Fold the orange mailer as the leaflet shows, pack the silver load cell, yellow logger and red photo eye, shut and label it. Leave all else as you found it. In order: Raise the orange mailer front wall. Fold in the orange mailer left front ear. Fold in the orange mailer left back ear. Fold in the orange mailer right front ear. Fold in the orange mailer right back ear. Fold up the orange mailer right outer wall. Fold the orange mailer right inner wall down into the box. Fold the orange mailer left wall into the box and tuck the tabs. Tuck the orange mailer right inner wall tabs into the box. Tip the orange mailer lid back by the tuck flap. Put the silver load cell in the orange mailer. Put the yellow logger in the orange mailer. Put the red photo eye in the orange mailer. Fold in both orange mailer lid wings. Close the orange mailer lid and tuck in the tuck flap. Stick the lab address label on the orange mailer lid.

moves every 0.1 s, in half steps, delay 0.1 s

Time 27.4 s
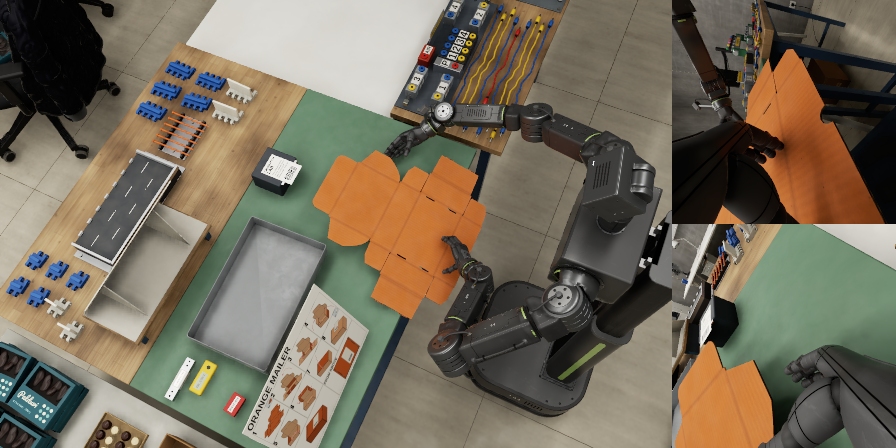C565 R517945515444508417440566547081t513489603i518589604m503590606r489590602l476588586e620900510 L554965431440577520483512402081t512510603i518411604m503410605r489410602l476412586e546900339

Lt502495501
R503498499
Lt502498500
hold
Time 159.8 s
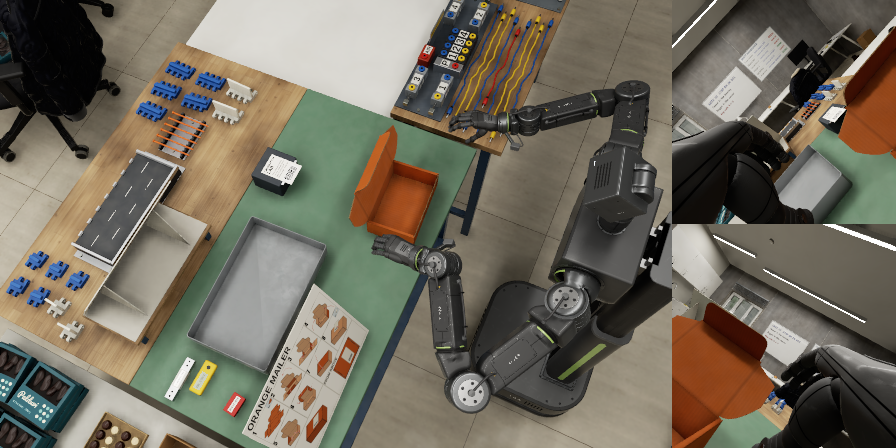C565 R564911509428569496431429513066t513500605i518579605m503579605r489579602l477580590e686890519 L508884404468593516576536446050t513492604i517430605m504429606r490429602l477427591e550872311

hold
hold
L502500496
hold
L502500496
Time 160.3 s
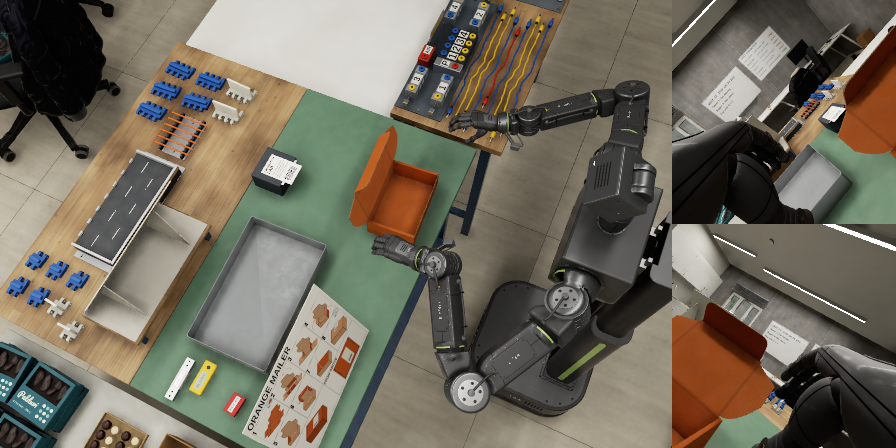C565 R564911509428569496431429513066t513500605i518579605m503579605r489579602l477580590e686890519 L508884404468593516576536446050t513492604i517430605m504429606r490429602l477427591e550872311

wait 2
B500501499
B498504497
B496508495
B495512492
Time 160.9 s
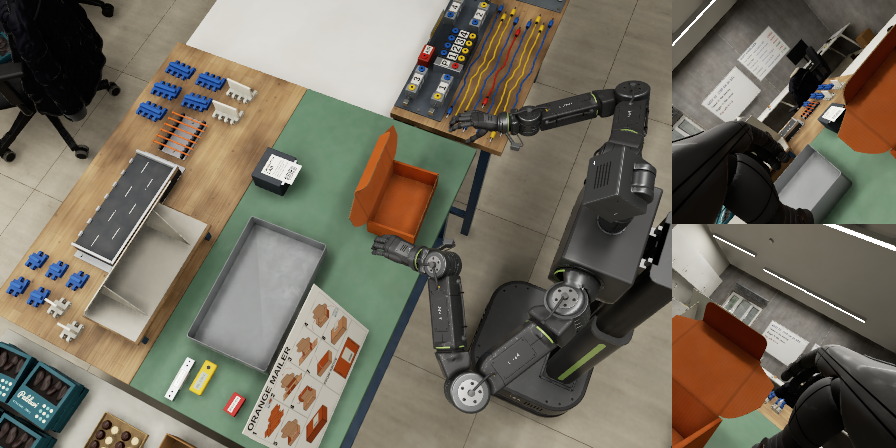C565 R565912509428569496431429513066t513500605i518579605m503579605r489579602l477580590e686890518 L508884404468593516576535445050t513492604i517430605m504429606r490429602l477427591e550872311

B493516488
B491520485
B489524483
B488529480
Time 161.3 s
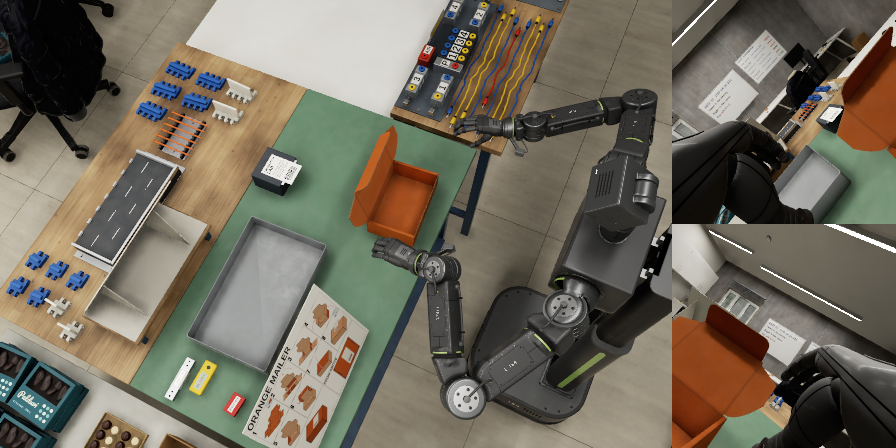C565 R568912504428569499431429515066t513500605i518579605m503579605r489579602l477580590e690890509 L508884401468593517574535443050t513492604i517430605m504429606r490429602l477427591e547872307

B487533477
B485536475
B484539473
B482543470
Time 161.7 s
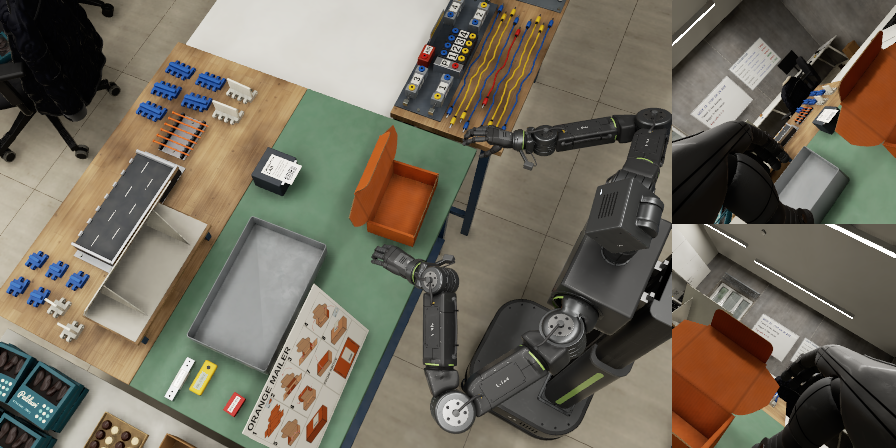C565 R575912494428569504433429520066t513500605i518579605m503579605r489579602l477580590e696890491 L508884396470593519570535438050t513492604i517430605m504429606r490429602l477427591e540872299

B481546467
L500500496 B480549465
B479552464
B477555462
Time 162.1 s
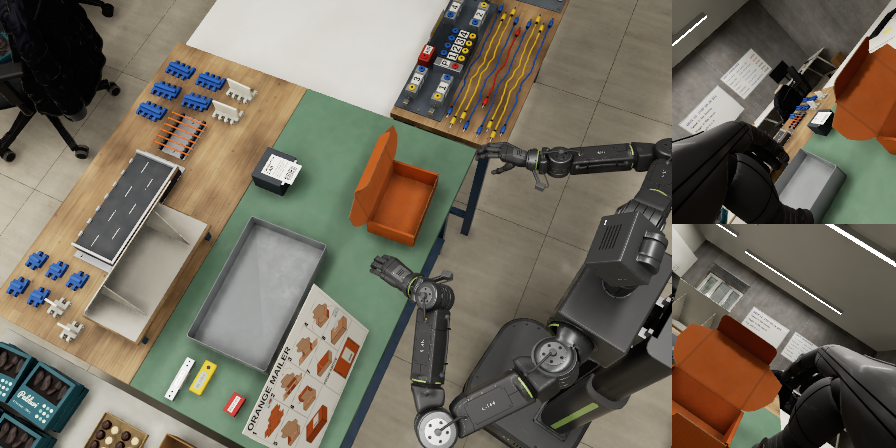C565 R583911480429569511435429526066t513500605i518579605m503579605r489579602l477580590e704890465 L507884388472593522563536431050t513492604i517430605m504429606r490429602l477427591e529872289

B476558460
B476560458
B476562456
B475564455
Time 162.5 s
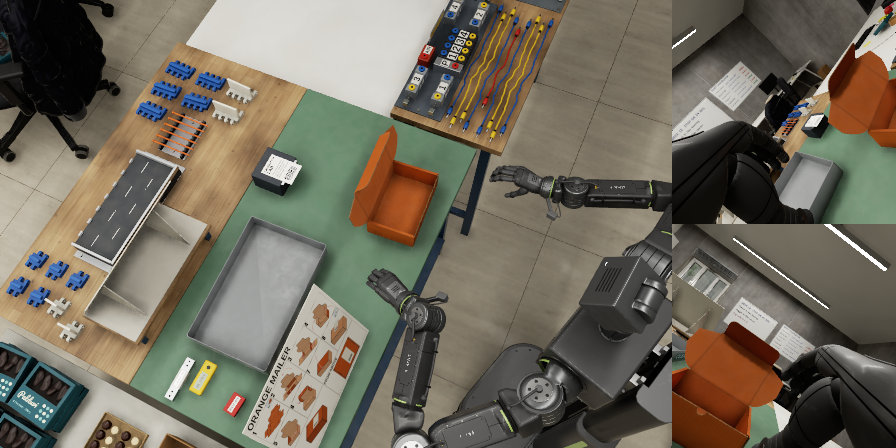C565 R591911460430569519439429534066t513500605i518579605m503579605r489579602l477580590e709890431 L504884378474593525555536424050t513492604i517430605m504429606r490429602l477427591e515872277

B474566454
B473567453
B473568452
B473569452
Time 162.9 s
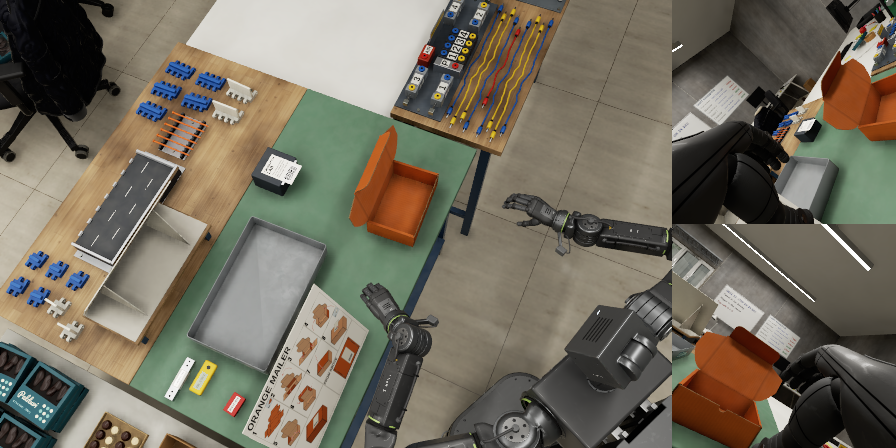C565 R597912437434569529444429542066t513500605i518579605m503579605r489579602l477580590e710890392 L500884368478593529544535417050t513492604i517430605m504429606r490429602l477427591e496872267

B473570452
B472570451
B472570451
B472570451
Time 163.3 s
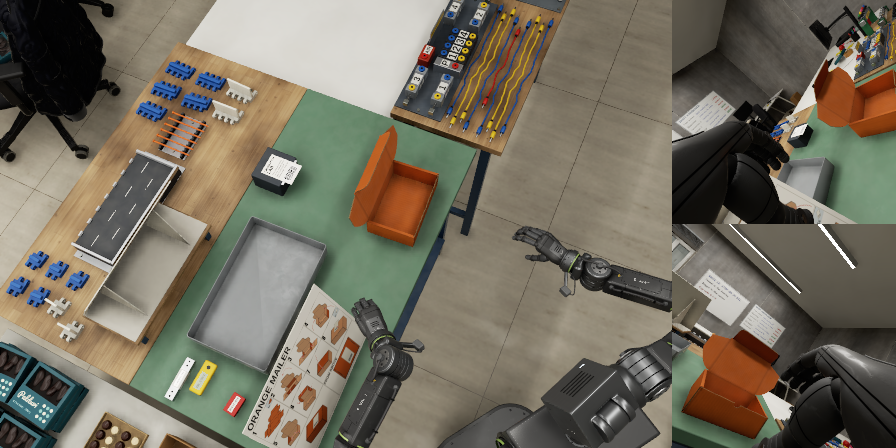C565 R600911412439569538451429550066t513500605i518579605m503579605r489579602l477580590e705890351 L494884358483593531531535412050t513492604i517430605m504429606r490429602l477427591e476872258

B473570451
B473569452
B473568453
B473567453
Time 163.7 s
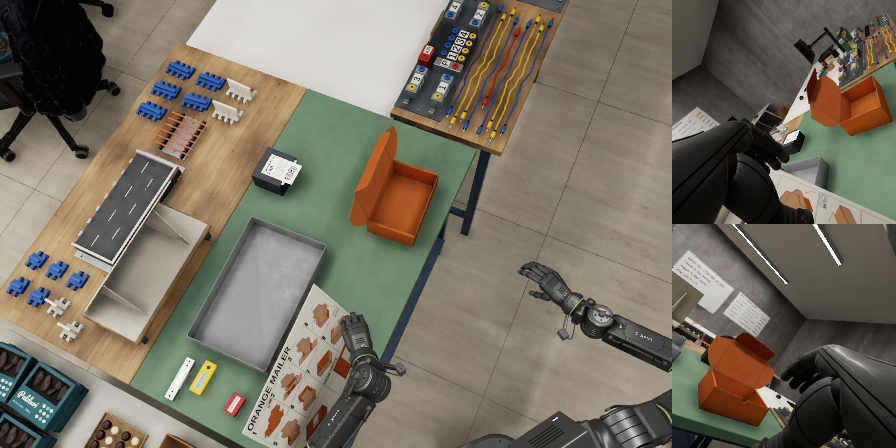C565 R600911387445569547459429557066t513500605i518579605m503579605r489579602l477580590e695890311 L487884349487593534518536408050t513492604i517430605m504429606r490429602l477427591e454872253

B474566454
B475564455
B475562457
B476560458
